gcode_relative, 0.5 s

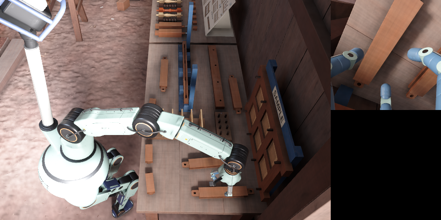R 332 -570 88, 0 0 -100, 61 79 0, 73, tips 0 -45 147, 38 22 147, -38 22 147. Base. Camera -173 -777 1289, 37 45 -81, 77 -63 0

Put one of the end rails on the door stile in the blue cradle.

G91 G1 X0.2 Y0.1 Z-17.0 A0.0 B0.0 C0.0 S73.5
